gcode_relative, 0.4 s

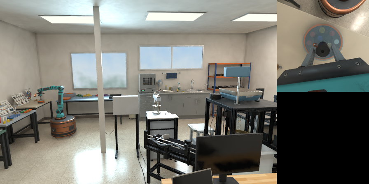R 486 -185 104, 0 0 -100, -29 96 0, 54. Base. Camera -508 4426 897, -33 -93 -16, -94 33 -1

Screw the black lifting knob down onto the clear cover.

G91 G1 X-0.1 Y0.3 Z-0.3 A0.1 B-0.4 C47.1 S54.1
